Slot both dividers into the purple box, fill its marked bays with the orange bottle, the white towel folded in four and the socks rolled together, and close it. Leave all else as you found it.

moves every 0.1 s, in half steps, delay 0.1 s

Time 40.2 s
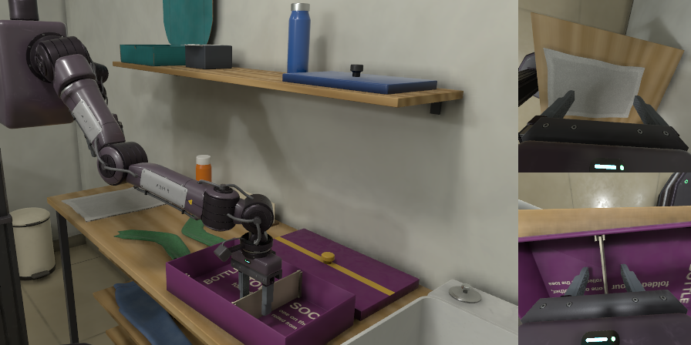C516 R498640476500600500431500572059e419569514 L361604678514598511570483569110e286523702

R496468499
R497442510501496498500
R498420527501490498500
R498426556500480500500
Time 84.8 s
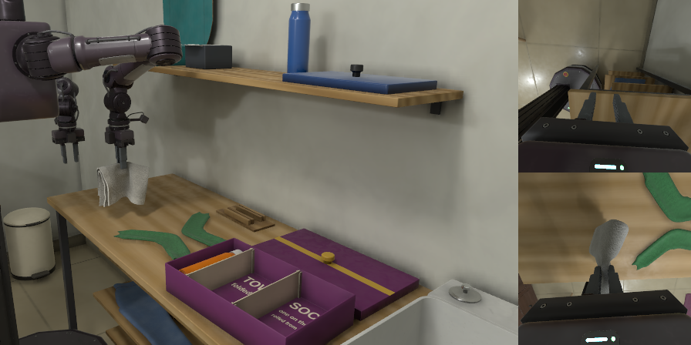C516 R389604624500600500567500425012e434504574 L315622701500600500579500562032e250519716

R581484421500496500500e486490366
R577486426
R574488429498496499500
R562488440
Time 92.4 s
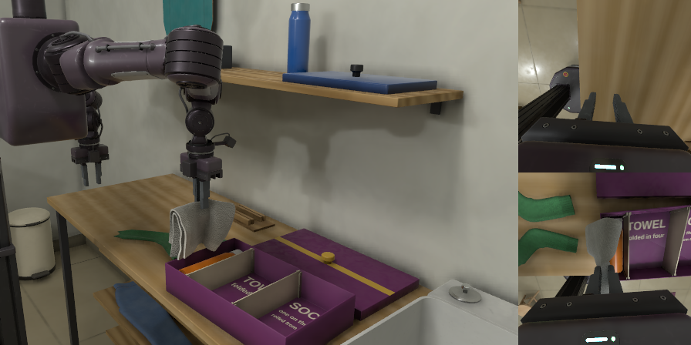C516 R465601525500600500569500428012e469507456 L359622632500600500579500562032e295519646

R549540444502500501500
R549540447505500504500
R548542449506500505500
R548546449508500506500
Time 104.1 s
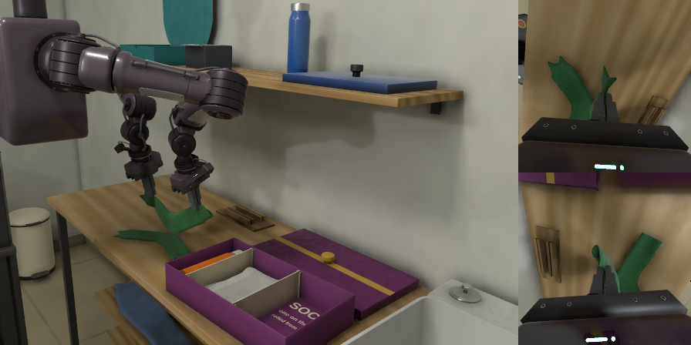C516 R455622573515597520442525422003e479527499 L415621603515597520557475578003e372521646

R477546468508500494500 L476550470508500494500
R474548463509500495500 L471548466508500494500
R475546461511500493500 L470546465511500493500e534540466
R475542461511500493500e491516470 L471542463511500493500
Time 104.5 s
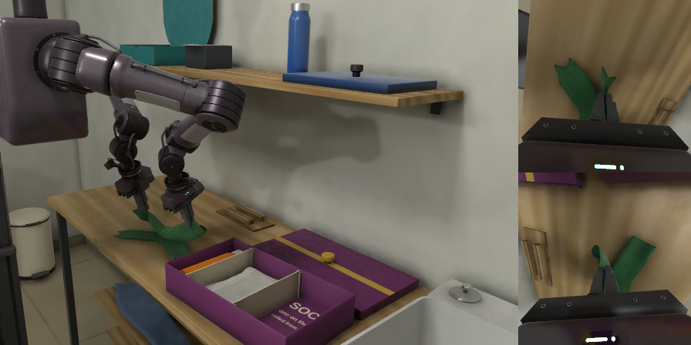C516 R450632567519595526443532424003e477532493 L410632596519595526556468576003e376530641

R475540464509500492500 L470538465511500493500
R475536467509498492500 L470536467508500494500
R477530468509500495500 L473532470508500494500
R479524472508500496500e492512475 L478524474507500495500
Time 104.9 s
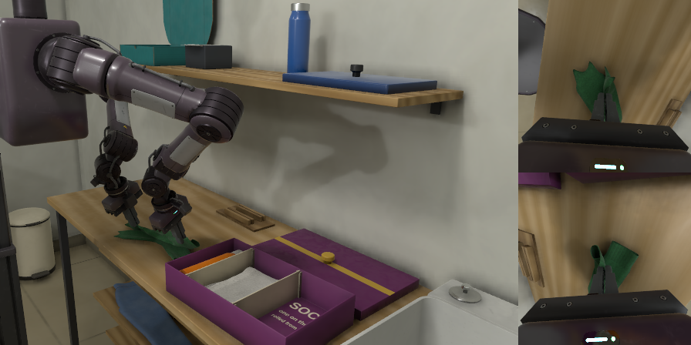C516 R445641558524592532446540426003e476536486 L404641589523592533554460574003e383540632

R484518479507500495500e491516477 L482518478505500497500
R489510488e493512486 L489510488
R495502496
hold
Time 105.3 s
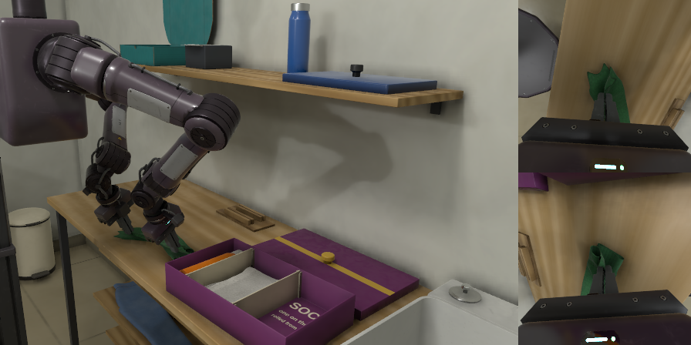C516 R443644554526590536446544428003e474538482 L402644585525590536554456572003e385546625

hold
hold
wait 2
R497498500
hold
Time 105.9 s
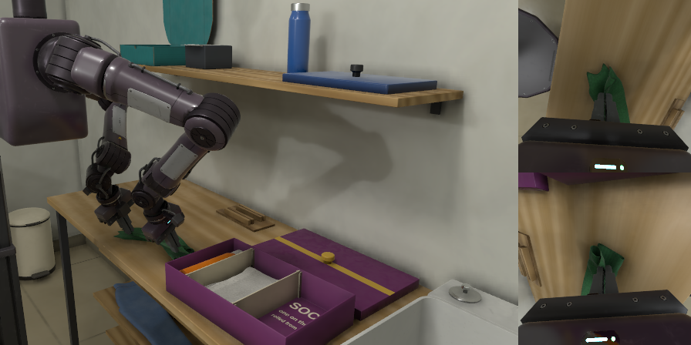C516 R443644555526590536446544428003e474538482 L402644585525590536554456572003e385546625

hold
R497498500500500500523 L497500500501500498524
hold
L496498499500500500500
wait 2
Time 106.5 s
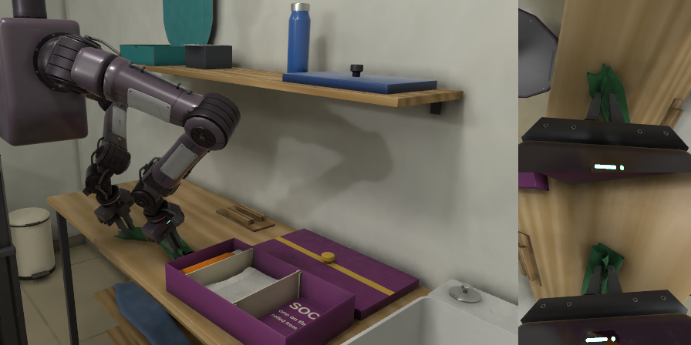C516 R443644555526590536446544428018e474538482 L402644585526590536554456572021e385546625

hold
hold
R497498500
R492500494 L494500495
R486502483e496506486 L487502484e510504485
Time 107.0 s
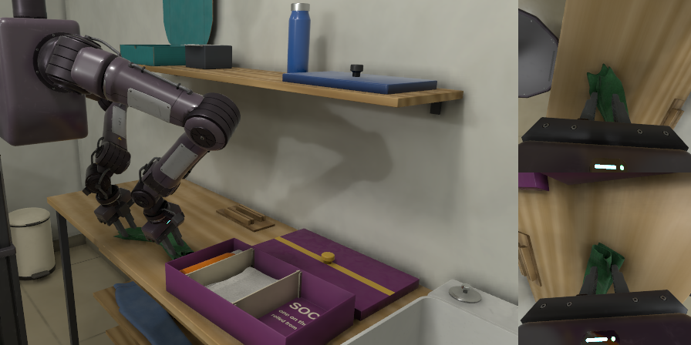C516 R443644555526590536446544428026e474538482 L401644585525590536554456572027e385546625

R479496478495500503500 L482496478496500502500e512494492
R481478482485500511500 L484482479488500508500e500478518
R482464493479494513500 L484468494480500515500
R477458509473476511500 L479454529475500518500
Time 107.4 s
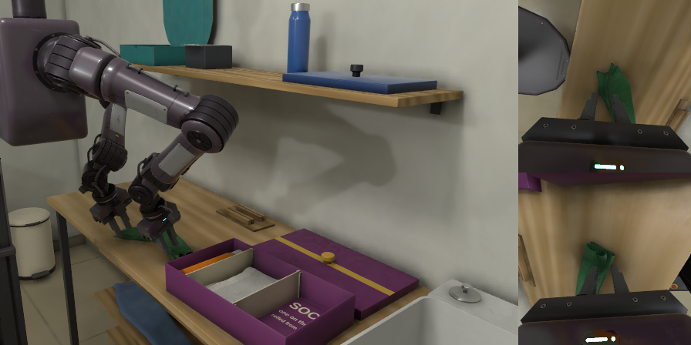C516 R439641551521593530445536425026e473539478 L399642581521593530555463575027e386545625

R466460526472456508500 L473448564472500518500
R458474538477444502500 L467458590479500513500
R452488543486436499500 L462472603488500508500e376428587
R449492543490434497500 L459478606492500506500e370434567
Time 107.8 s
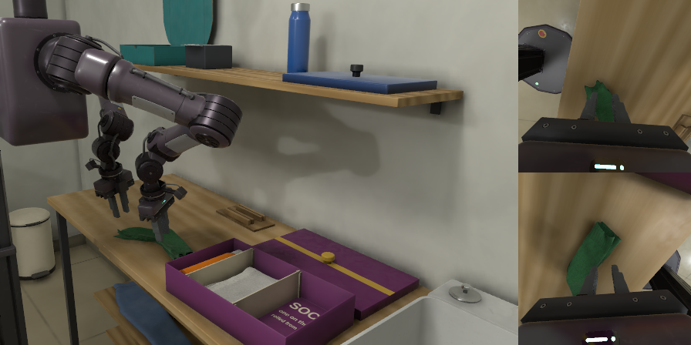C516 R432635557508598518473519406026e475540491 L393632596510598514558483579027e368530646

R451492540491434495500 L462478606491500505500e345458546
R453494541493432496500 L459478609492500506500e338480527
R452494543493432496500 L457478612493500505500e360474506
R452492543493434496500 L460478612493500505500
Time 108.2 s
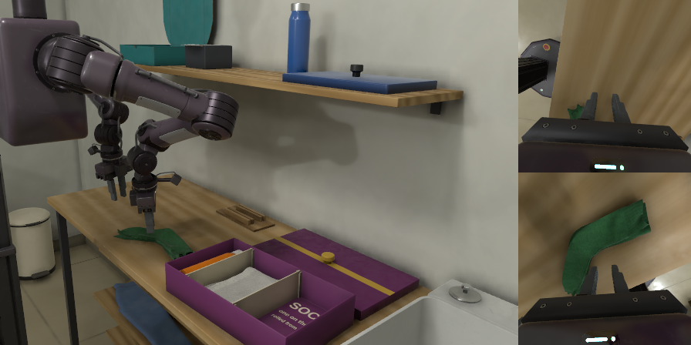C516 R421633567503599514525513404026e474540509 L384628620506600508559491580027e336520657

R453494541493434496500e474486585 L463478607492500506500
R456494541493434496500 L465480599494500508500
R454494540493434496500 L470482584495500506500
R454494540493434496500 L476486561
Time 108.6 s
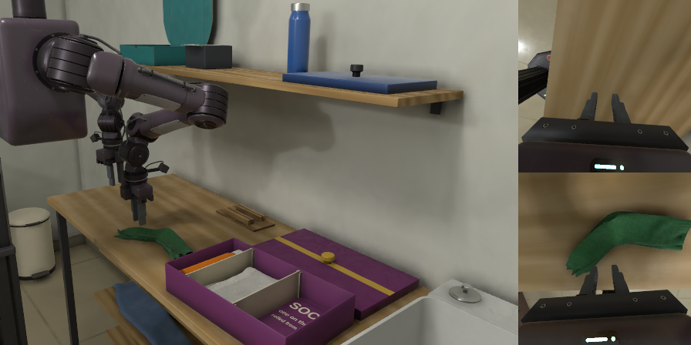C516 R411632577500600508569506428026e468538527 L376623643502600502559498581027e315515655

R455492538493434496500 L485490537499500502500e481506492
R458492535493438496500 L493496515499500502500
R465494530493446496500
R474496522496460499500
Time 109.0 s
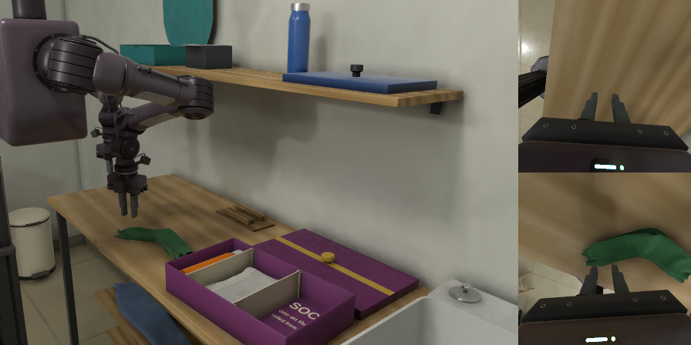C516 R401631585500600502595501468026e459535543 L373622651500600500559500581027e309515653

R484496513498476499500
R493498505500490500500
hold
R500500497500500500500
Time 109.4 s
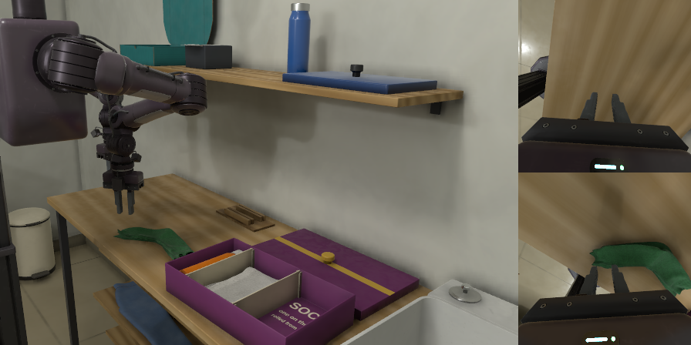C516 R398630589500600500599500484026e454533549 L374622651500600500559500581027e310515653

hold
hold
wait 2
R501498496 L500496497
R502498494 L501496496
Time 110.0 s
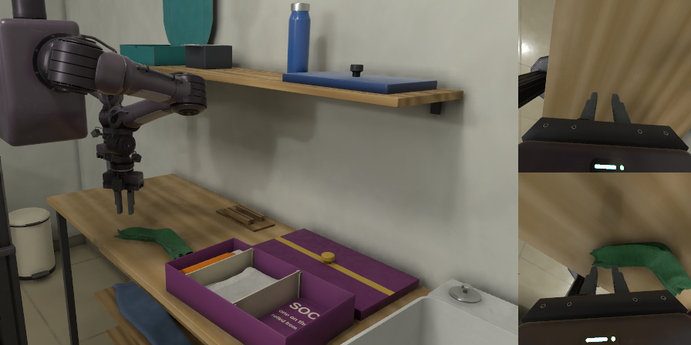C516 R398631589500600500599500484026e453534549 L374622651500600500559500581027e310515653

hold
hold
hold
R490510500500500497508
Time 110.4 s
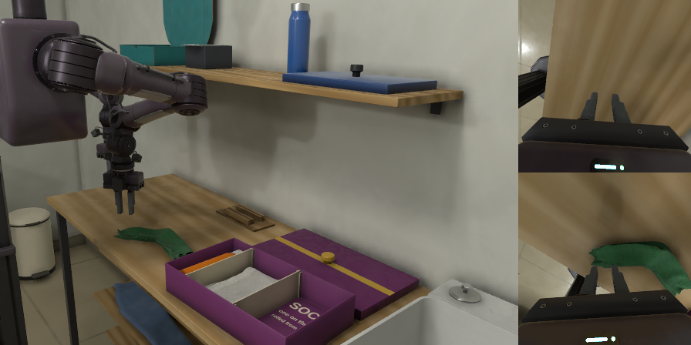C516 R399631588500600500599500484026e454533549 L374622650500600500559500581027e310515653

R484520500499500494500
R482530500498500493500
R484536500499500494500
R490546500501500496500
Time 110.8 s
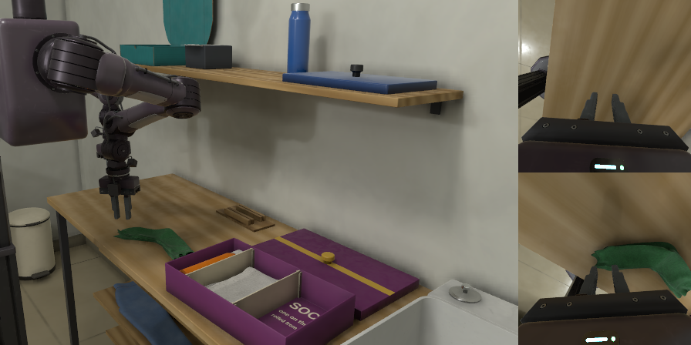C516 R395636589504600499599496484033e449536552 L374622650500600500559500581027e310515653

R498550499
R500542497
R500532497
R500524497
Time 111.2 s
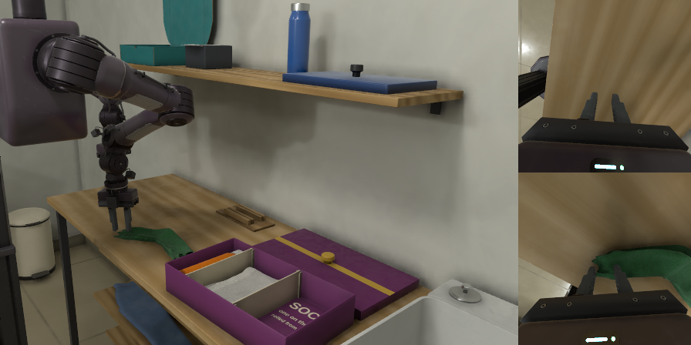C516 R395646589506600499598494484034e445541553 L374622650500600500559500581027e310515653

R500518497
R500510497
hold
hold
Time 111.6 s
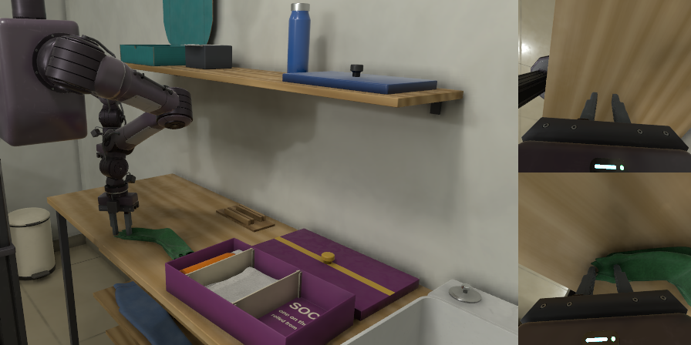C516 R395648589506600499598494484034e444543552 L374622650500600500559500581027e310515653

R500506497500500500490
R500506497500500500490
R500506497500500500490
hold
R501506496500500500490
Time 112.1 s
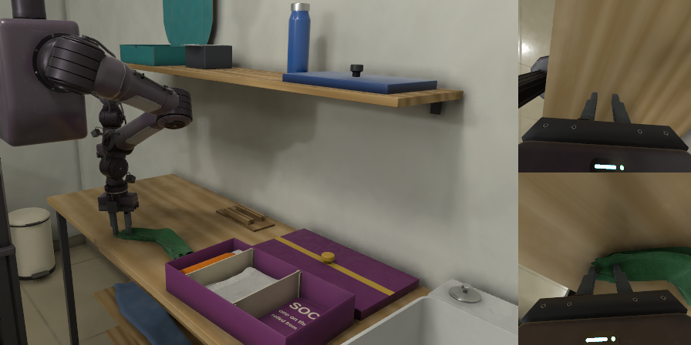C516 R395648589506600499599494484026e443543553 L374622650500600500559500581027e310515653

R501506496500500503490
R500506497500500503491
R500506497500500500492
R498508496
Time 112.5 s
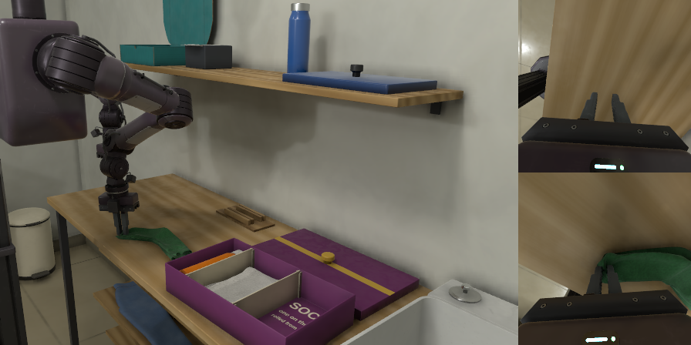C516 R395648589505600499599495484008e444543552 L374622650500600500559500581027e310515653

hold
hold
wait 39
R501504496
R504486495502500504500
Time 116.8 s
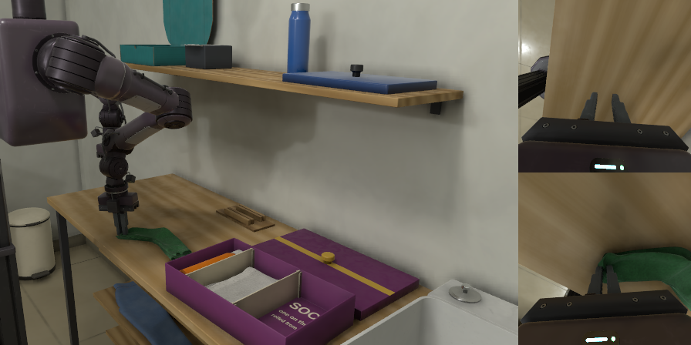C516 R395648589506600499599494484007e443543553 L374622650500600500559500581027e310515653

R511464493501500508500
R525444492501500514495
R542434490503500521500
R557438487506500528500
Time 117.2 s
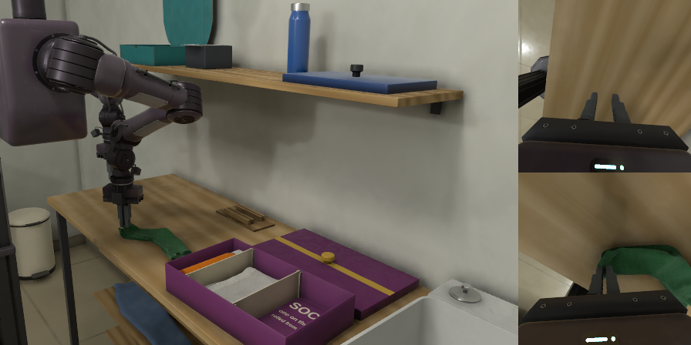C516 R399639588498600500599502484006e451539549 L374622650500600500559500581027e310515653

R565452487506500534500
R571474486505500538500
R574494486505500541500e552488408
R570520488506500536500e531504427
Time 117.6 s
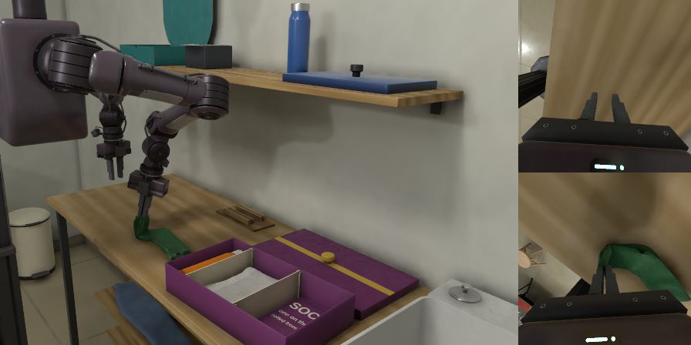C516 R414631586472596504595528485004e469532530 L374622650500600500559500581027e310515653

R559542489506500531500
R536550491503500518500 L498500499
R518542494501500508500
R505526497500500503500
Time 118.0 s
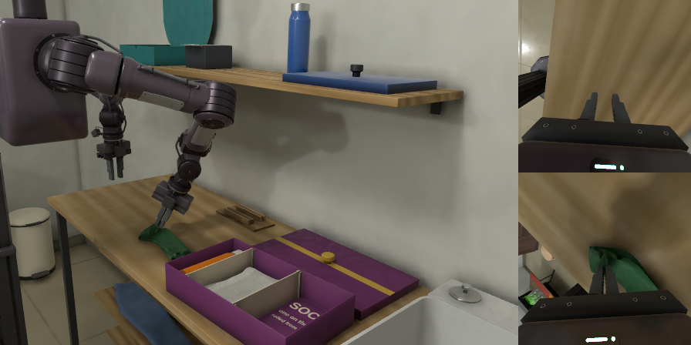C516 R425640584454589507588546486004e473535518 L374622650500600500559500581027e310515653

hold
hold
hold
R500498497500500500540
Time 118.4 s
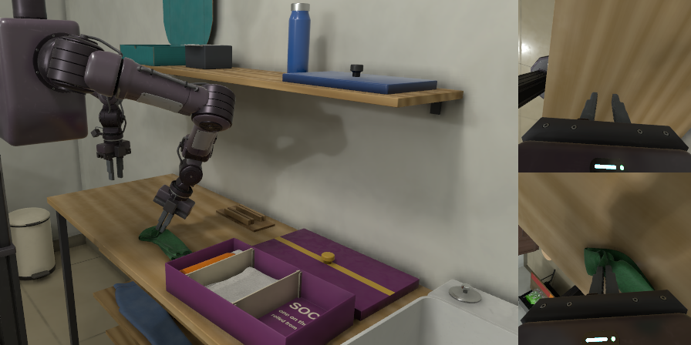C516 R425642584454588507587547486004e472537519 L374622650500600500559500581027e310515653

R500498497500500500540
R500498497500500500540
R500498497500500500537
hold
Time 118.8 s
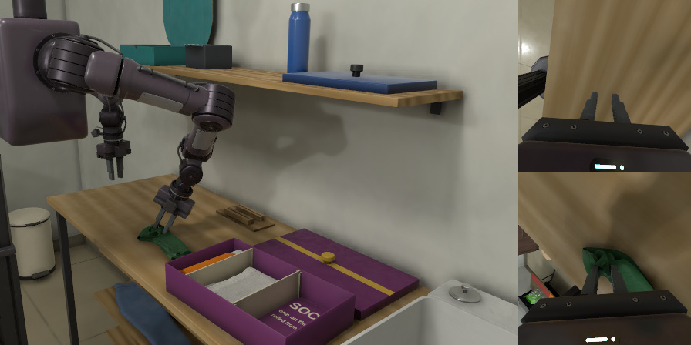C516 R425642584454588507587547486030e472537519 L374622650500600500559500581027e310515653

hold
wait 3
R512500495
R526498493501500498500
R529480493500502490500
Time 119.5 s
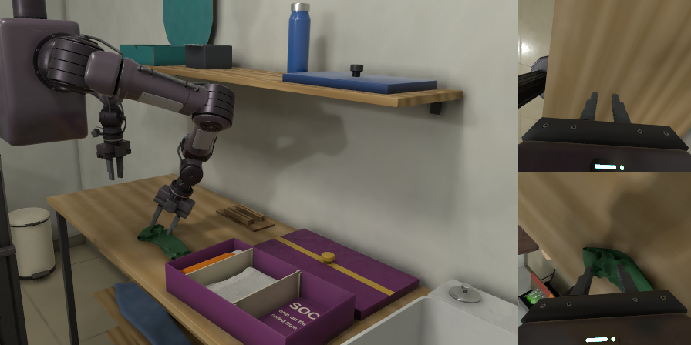C516 R426642584454588507587547486045e472537518 L374622650500600500559500581027e310515653

R515462494497500479500
R482454500494500464500
R448454506493500455500
R436462509494500456500
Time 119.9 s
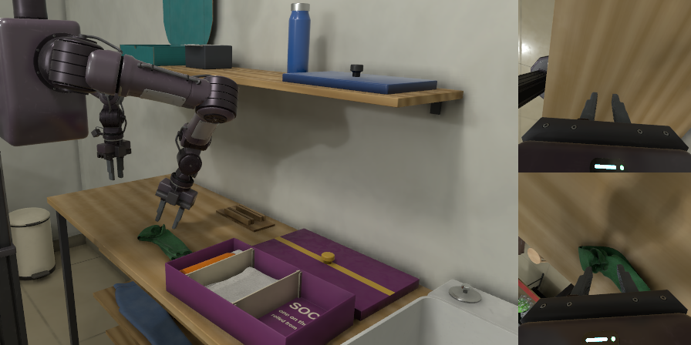C516 R428635583468595505593532484045e474531520 L374622650500600500559500581027e310515653

R438472509495500462500
R451482506494500472500
R467488502497500482500
R486492499498500490500
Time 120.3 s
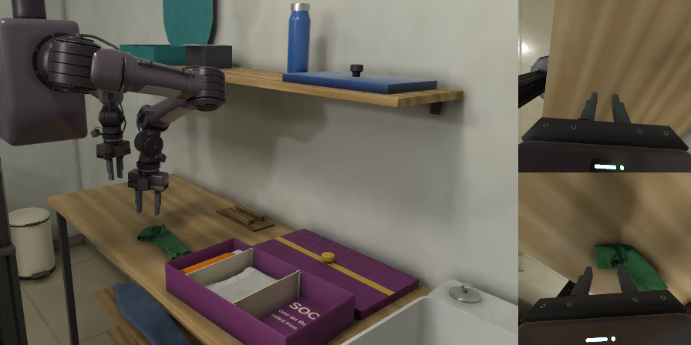C516 R415629586496600501599504484045e465528537 L373622651500600500559500581027e310515653

hold
hold
R500500497
R497502497500500500505
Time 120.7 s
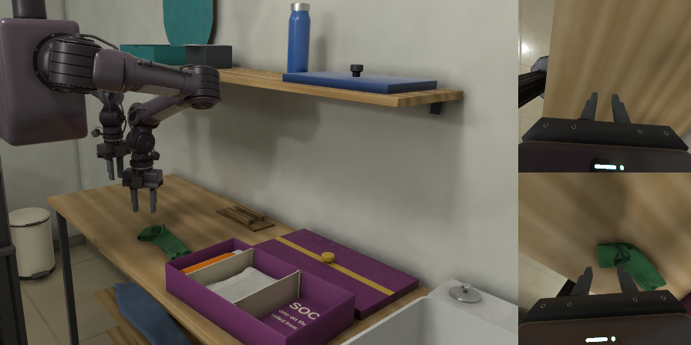C516 R414628586501600500599499484045e463528541 L374622650500600500559500580027e310515653

R498506496498500493500
R500510497499500486500
R500514500498500480500
R501514498497500479500e457492545
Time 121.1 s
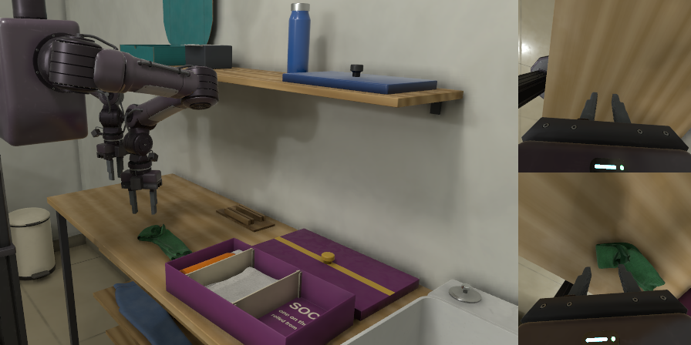C516 R413629586506600499599494484050e460529544 L374622650500600500559500581027e310515653

R500514497497500479500e451482550
R501514498497500479500e452492543
R503516497497500479500e454508534
R503518497498500480500e456514528
